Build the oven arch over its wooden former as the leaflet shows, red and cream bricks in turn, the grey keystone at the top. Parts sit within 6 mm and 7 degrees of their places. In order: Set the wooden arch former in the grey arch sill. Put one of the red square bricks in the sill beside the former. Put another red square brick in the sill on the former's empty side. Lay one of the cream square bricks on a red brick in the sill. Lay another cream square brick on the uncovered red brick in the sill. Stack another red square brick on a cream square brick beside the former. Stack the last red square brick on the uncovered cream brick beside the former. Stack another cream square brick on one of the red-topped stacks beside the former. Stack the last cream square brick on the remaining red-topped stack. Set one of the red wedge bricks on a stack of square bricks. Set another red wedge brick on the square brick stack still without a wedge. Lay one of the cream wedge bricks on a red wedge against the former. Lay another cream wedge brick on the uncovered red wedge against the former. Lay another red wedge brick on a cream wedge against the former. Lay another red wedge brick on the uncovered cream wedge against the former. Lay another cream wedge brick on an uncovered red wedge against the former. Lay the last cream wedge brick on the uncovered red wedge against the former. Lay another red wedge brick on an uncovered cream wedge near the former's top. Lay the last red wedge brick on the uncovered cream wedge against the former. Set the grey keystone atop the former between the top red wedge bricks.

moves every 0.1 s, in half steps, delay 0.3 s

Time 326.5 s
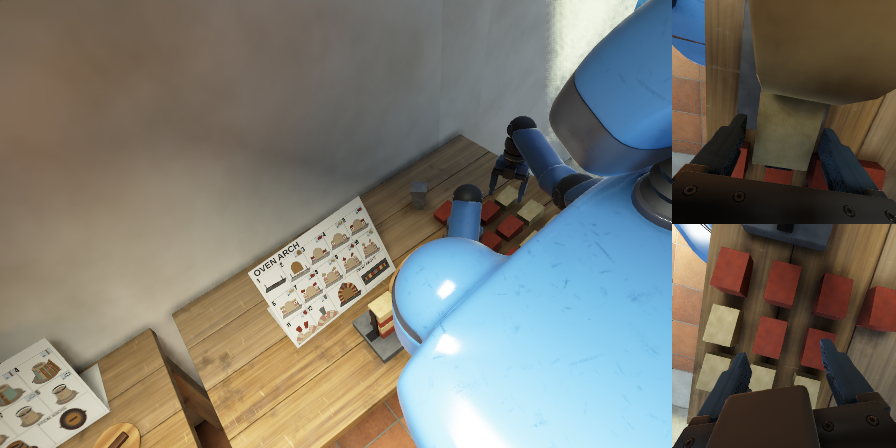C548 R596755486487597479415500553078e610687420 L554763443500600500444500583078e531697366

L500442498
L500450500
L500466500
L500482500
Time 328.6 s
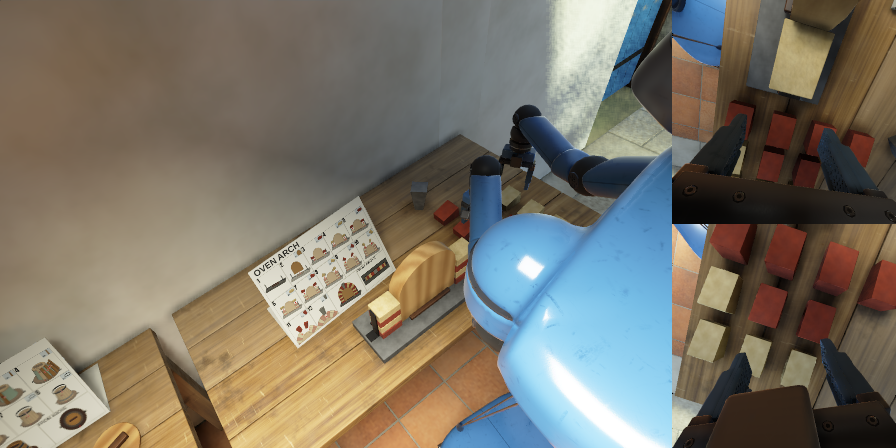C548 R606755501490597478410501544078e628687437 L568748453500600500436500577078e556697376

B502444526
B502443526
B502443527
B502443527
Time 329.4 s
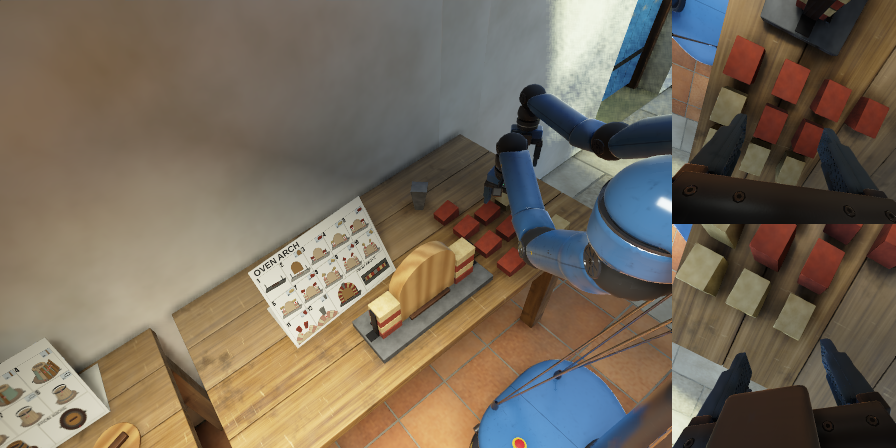C548 R620755526493597476404501529078e651687467 L590748473500600500425500566078e590697395

B501452522
B501456521
B501460519
B501463517
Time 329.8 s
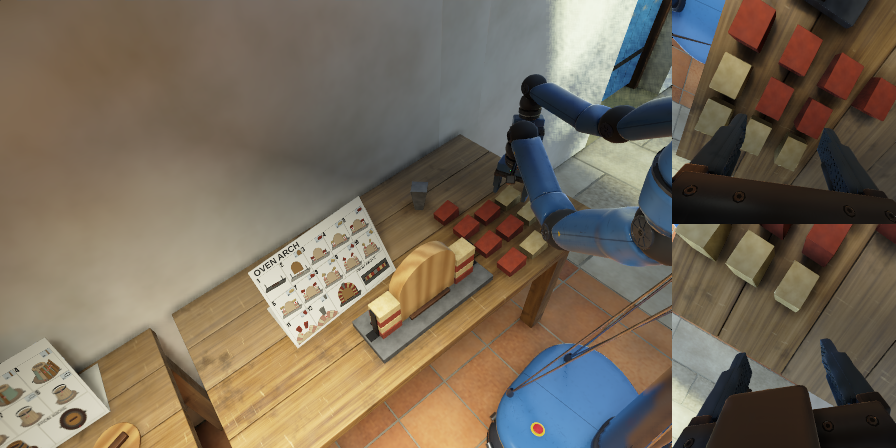C548 R626755539495597476402500522078e661687482 L600748484500600500420500560078e604697406

B501468514
B500473512
B500478510
B500483508
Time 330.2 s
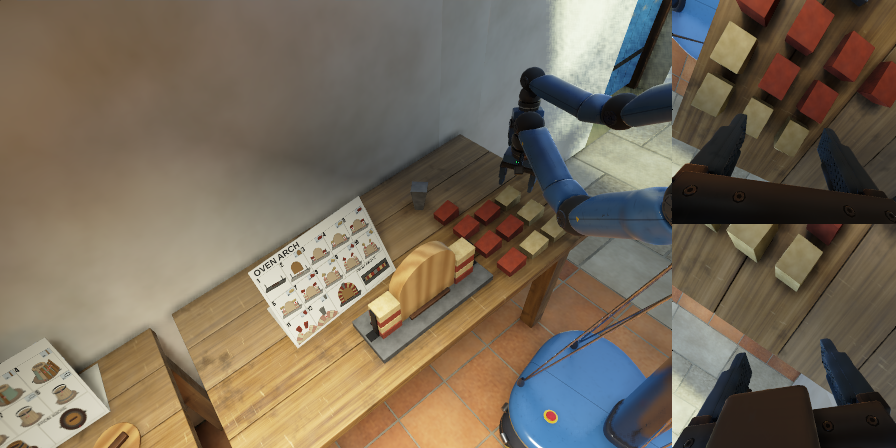C548 R629755549496597475401500517078e666687493 L606748492500600500417500555078e614697414

B500489505
B500495503
hold
hold
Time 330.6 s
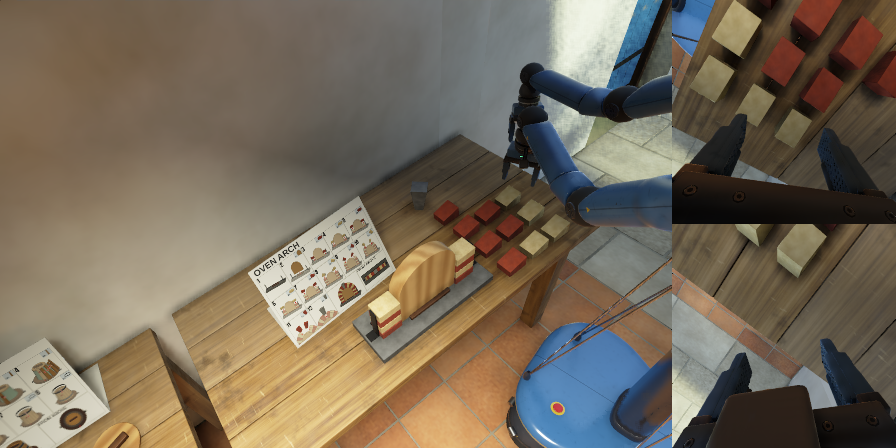C548 R630755554497597475401500514078e669687498 L609748497500600499415500553078e619697418

hold
hold
hold
L488514487500502500500
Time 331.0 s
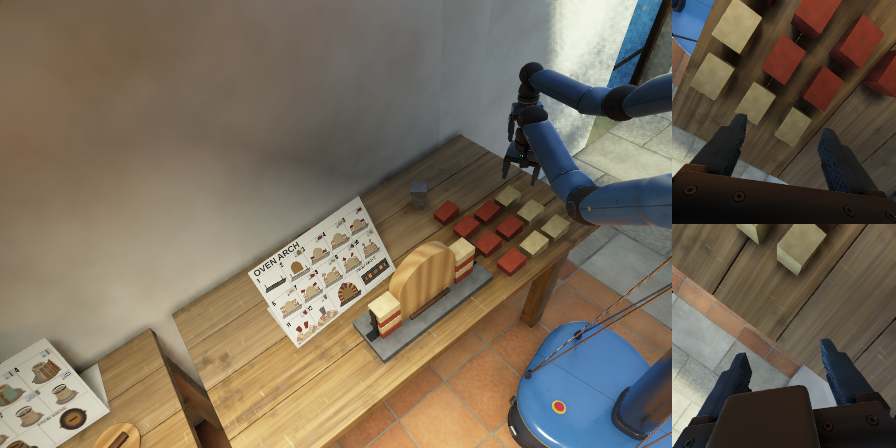C548 R630755554497597475401501514078e669687499 L609748497500600500415500553078e619697418

L472532469498506500500
L452550447498520500500
L438564431498534500500
L433572425500540500500
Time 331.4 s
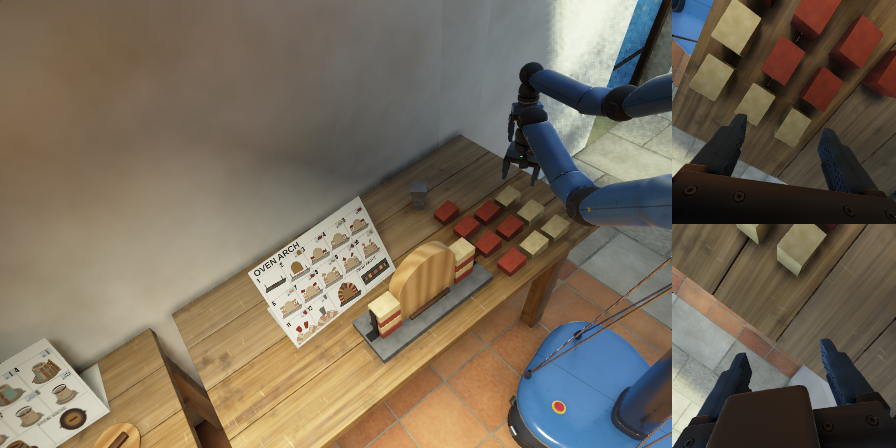C548 R630755554497597475401500514078e669687499 L607750495500600499416500554078e618699415

L435576427502538500500
L440574434502530500500
L449566443502522500500
L463550460502514502500
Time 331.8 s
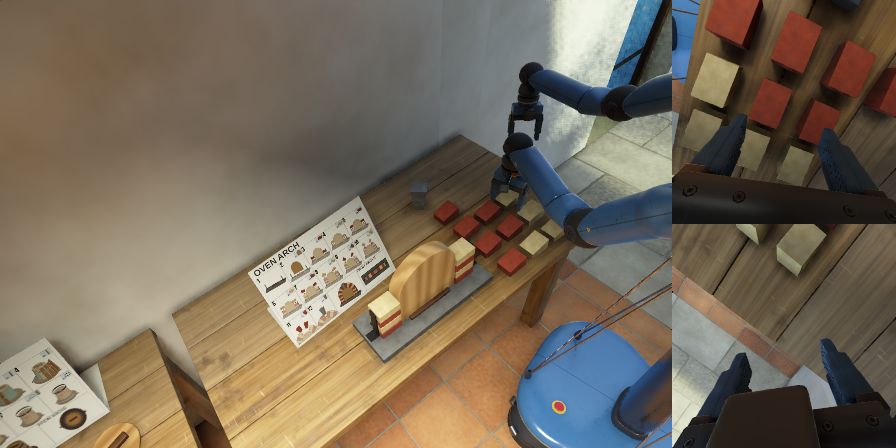C548 R630755554497597475401501514078e669687499 L594764480500600499432501573078e615707402

L477534474500508502500
L489514489
L498504496500500500500
hold
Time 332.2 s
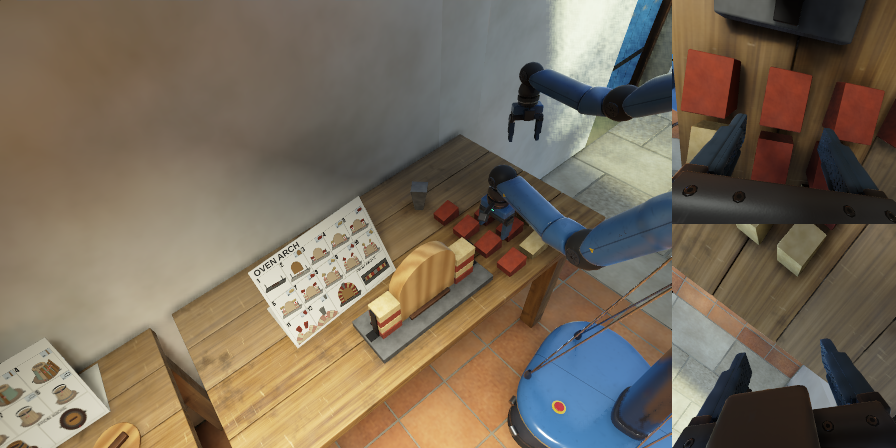C548 R630755554497597475401500514078e669687499 L584777469500600500443500582078e613710395

hold
L502518500
L502540500
L500552498
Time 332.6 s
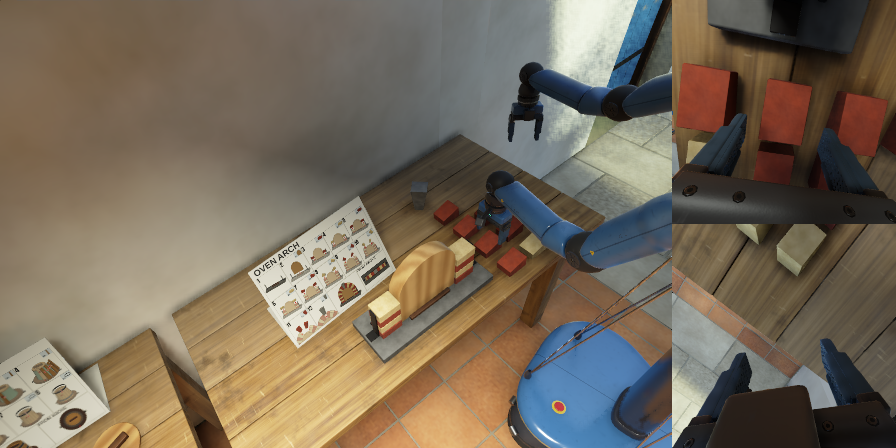C548 R630755554497597475401500514078e669687499 L583779468500600500444500583078e613710395

L498554500
L500548500
L500536500500500500465
L500522500
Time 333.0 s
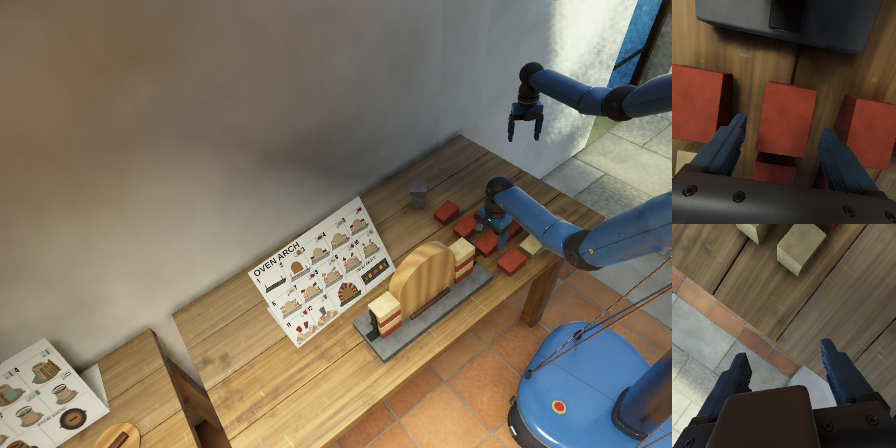C548 R630755554497597475401500514078e669687499 L583788468500600500444500583078e612709397

L500508500
hold
hold
hold
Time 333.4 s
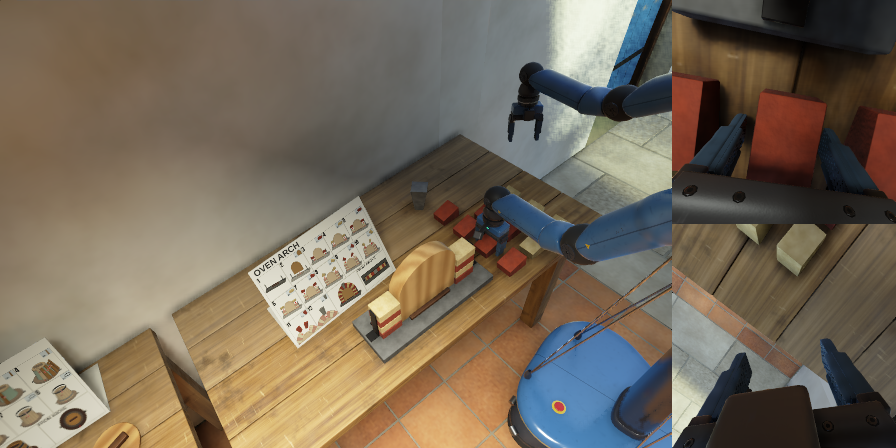C548 R630755554497597475401500514078e669687499 L583795468500600500444500583078e611708399

hold
hold
hold
L500476500
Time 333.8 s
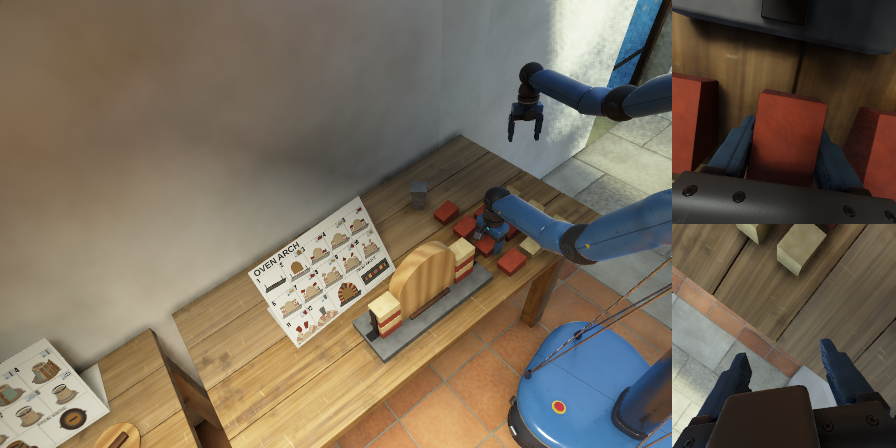C548 R630755554497597475401500514078e669687499 L583795468500600500444500583059e611708399

L500450500
L498428502502494502500
L492412501504488504500
L474398499507470507500
L457390495511452509500
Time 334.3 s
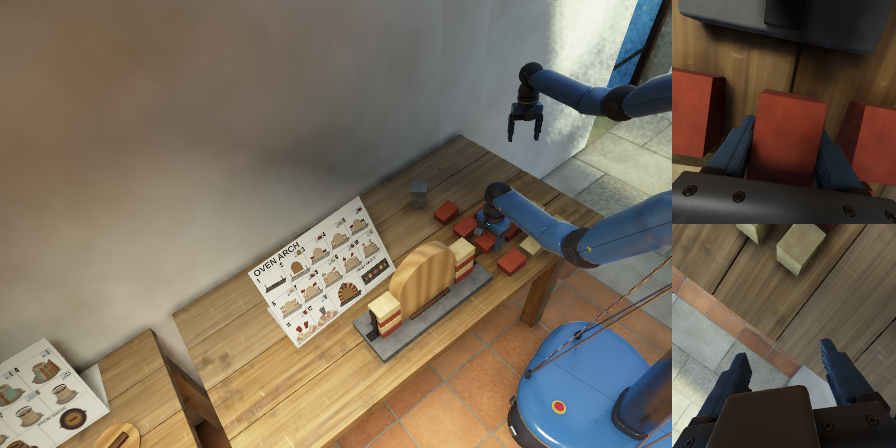C548 R630755554497597475401501514078e669687499 L583786468500600500442499582059e613710395

L443390490515442508500
L433394481515438506500
L427398474517436506500
L422402469517436504500
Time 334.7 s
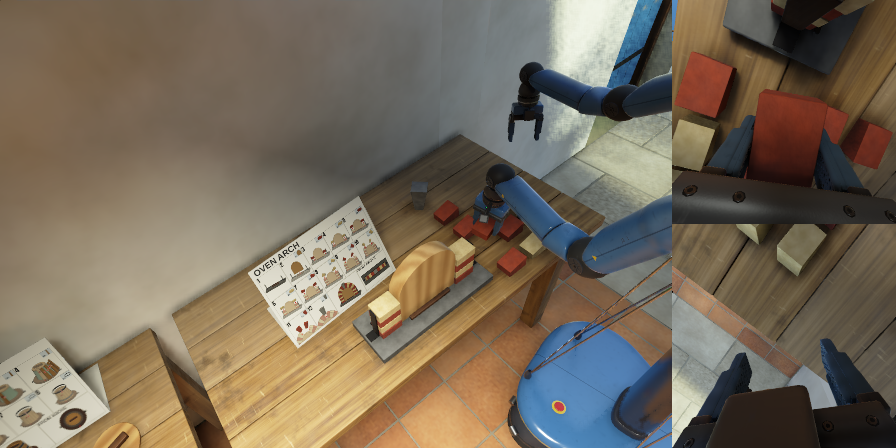C548 R630755554497597475401500514078e669687499 L575763467492599508420489559059e613712390

L419410461516434500500
L415416457518434498500
L412422452518434498500
L409428446518432496500
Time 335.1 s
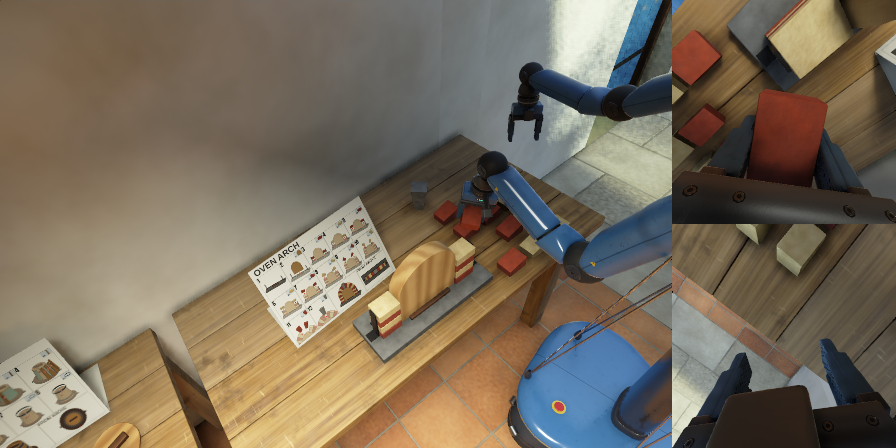C548 R630755554497597475401500514078e669687499 L558742460485598514402483513059e608712389

L407436442517432492500
L405444438517432490500
L404454432517432490500
L405464428515432488500
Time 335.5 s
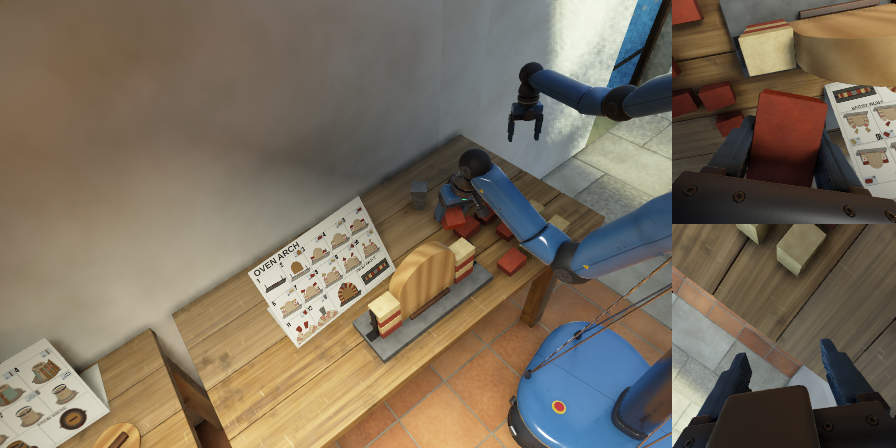C548 R630755554497597475401500514078e669687499 L539726448480596519409489461059e600709388

L405474426513430487500
L407484424512430485500
L411498421510430483500
L415510423508430481500
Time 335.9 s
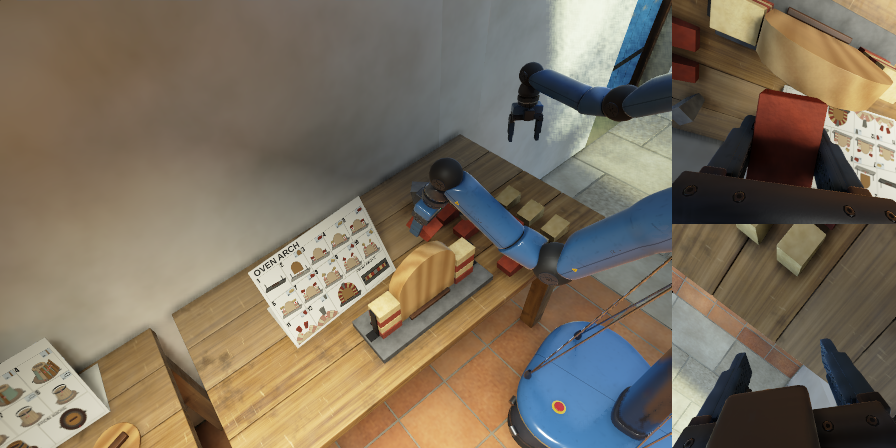C548 R630755554497597475401500514078e669687499 L517719433479596519441503419059e587705385

L421526422504430481500
L427542424500430482500
L440562428496432480500
L452578435494434479500
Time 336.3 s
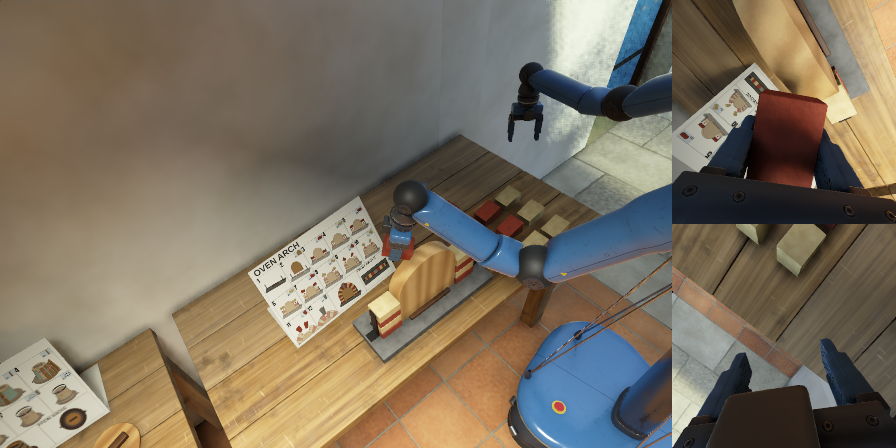C548 R630755554497597475401500514078e669687499 L498722415484598515492514401059e575699380

L470586449492442481500
L486584463488454485500
L500566480491470491500
L507542493493482495500
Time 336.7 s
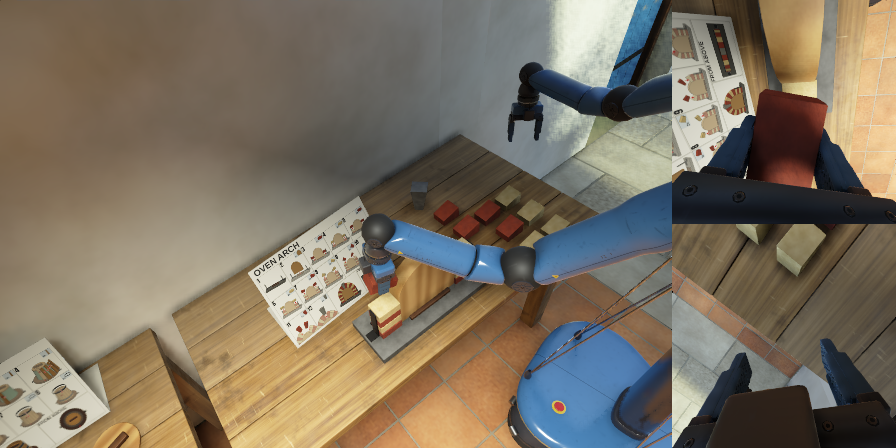C548 R630755554497597475401501514078e669687499 L487738401495600505542507410059e567693377

L508518499
L504502502
hold
hold
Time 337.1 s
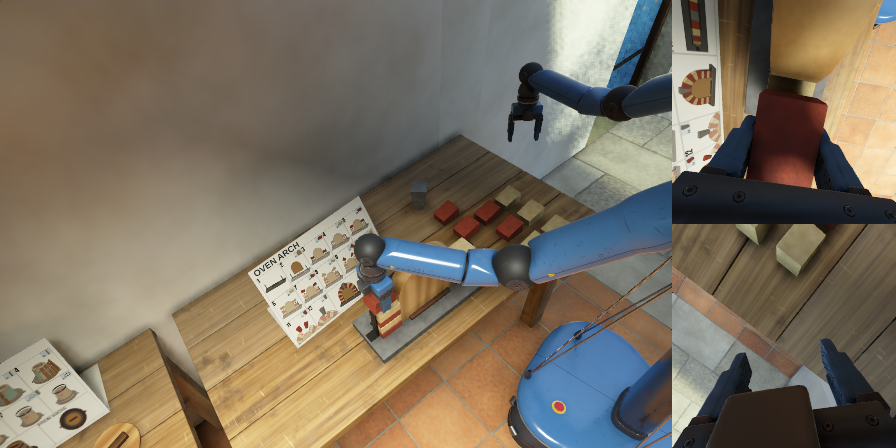C548 R630755554497597475401501514078e669687499 L488749398500600500557500418059e565692377

L504508502
L508518503
L508520503498500502500
L506516503
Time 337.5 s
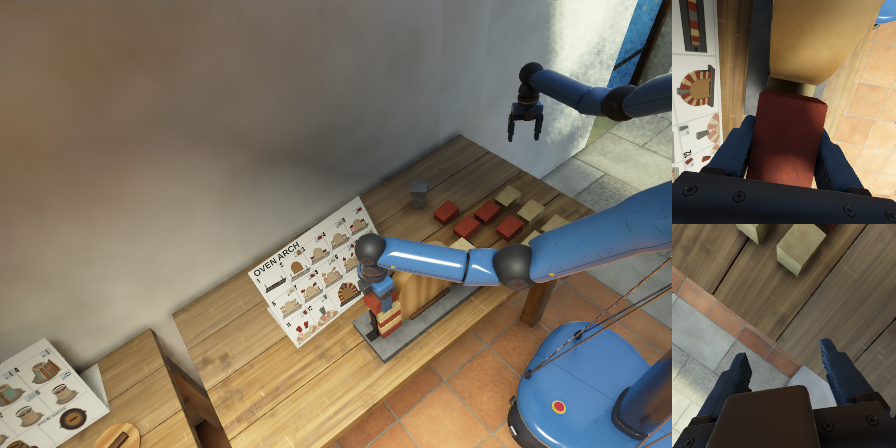C548 R630755554497597475401501514078e669687499 L488750398500600500556500417059e565692377

L504512502
L502508500
L502506500
L502506500500500500519
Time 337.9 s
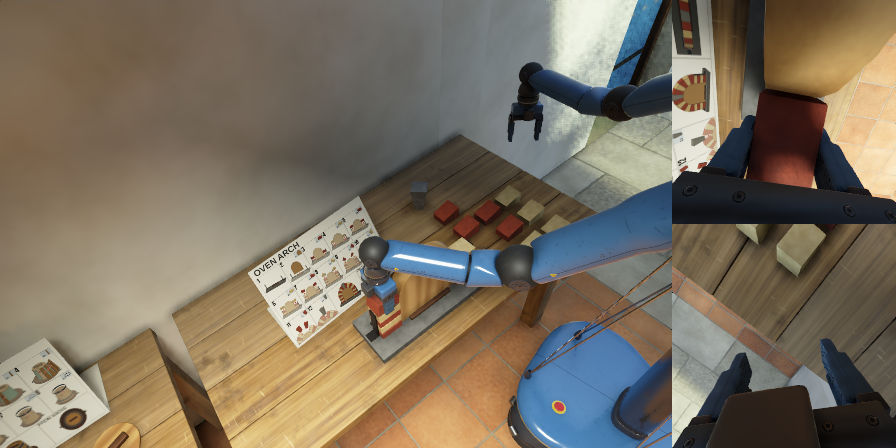C548 R630755554497597475401501514078e669687499 L489755399499600499556500417059e567693378

hold
L502504500500500500500
hold
hold
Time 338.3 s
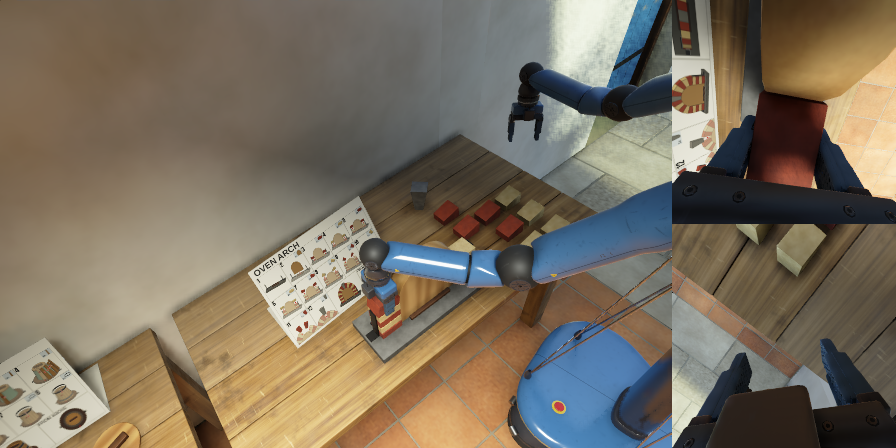C548 R630755554497597475401500514078e669687499 L489756399499600499556500417063e567693378

hold
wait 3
L500474500
L500450500
L502440502
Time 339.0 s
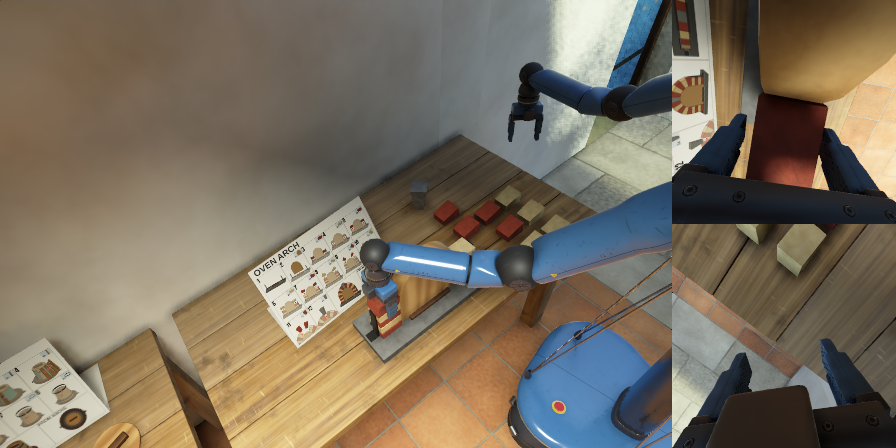C548 R630755554497597475401500514078e669687499 L489756399499600499556500417078e567693378

L511436505500500502500
L532432517503500510500
L558432530504500518500
L579436541505500526500
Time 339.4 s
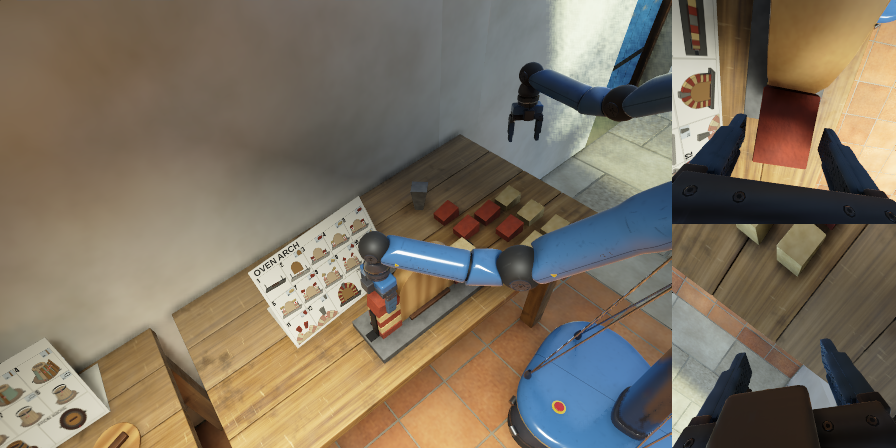C548 R630755554497597475401501514078e669687499 L490746399498600499556500417078e568694378

L592440550505500530500
L603454557503500530500
L607472560501500528500
L609494560499500524500
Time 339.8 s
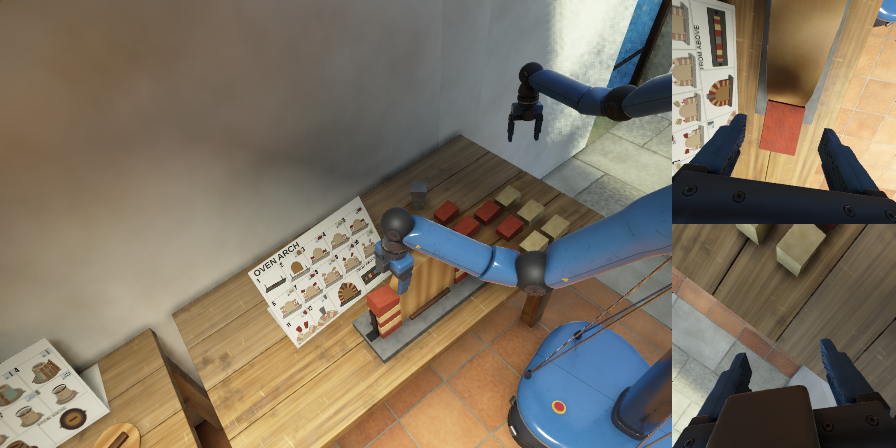C548 R630755554497597475401501514078e669687499 L503731407482598503555512418078e584706378

L607514558496498523500
L607534554494498519500
L606546550491498513500
L604558547489498509500
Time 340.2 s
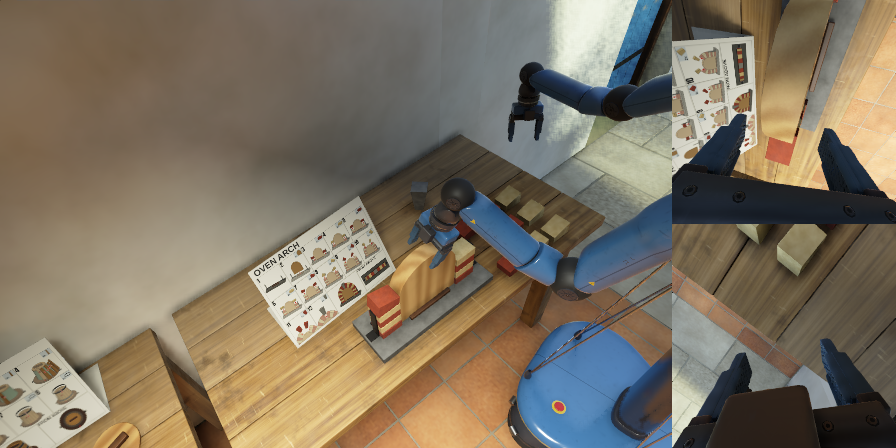C548 R630755554497597475401501514078e669687499 L526726420462593502552523418078e606714377

L599566543489498507500
L597572539488498503500
L597576537488498501500
L597578537488498499500
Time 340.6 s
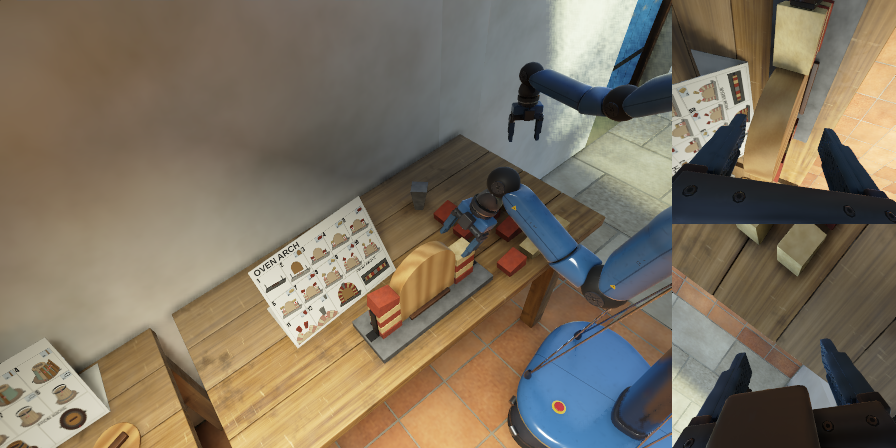C548 R630755554497597475401500514078e669687499 L549737431453588495551522417078e619717373

L598578533487496495500
L598580531487496493500
L596580531487496493500
L590574528487496493500
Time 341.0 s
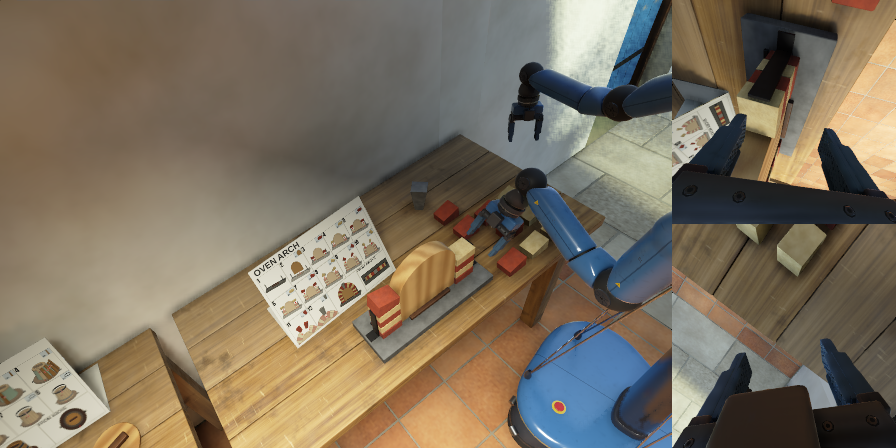C548 R630755554497597475401501514078e669687499 L570754440452586485552515416078e623717374

L581564525489498491500
L560548517493498493500
L537532510495498494500
L517516504
